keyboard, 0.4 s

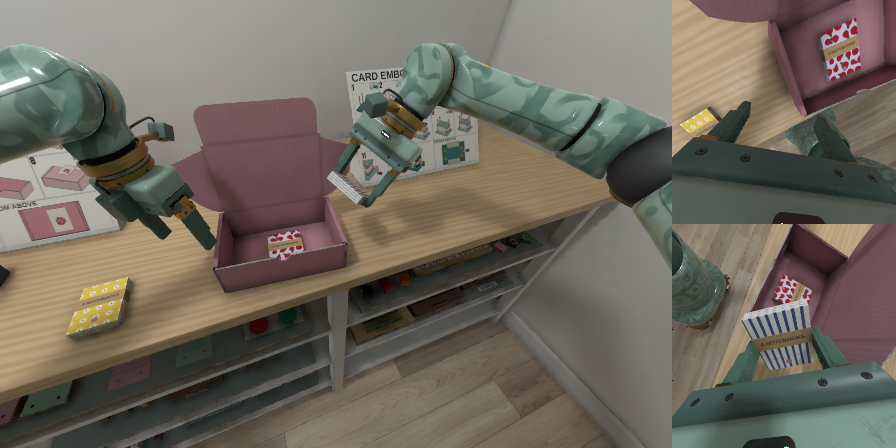R 32 258 387, -53 83 -15, -72 -35 60, 70. L -243 281 284, 14 99 7, 94 -11 -34, 89. Base. Head -16 42. Camera 406, 0 67 74, 100 0 0

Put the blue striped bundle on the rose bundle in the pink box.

R> a73 f12 s18 i18 q24 l14 x13 L> a86 f7 s39 i4 e15 l1 z8
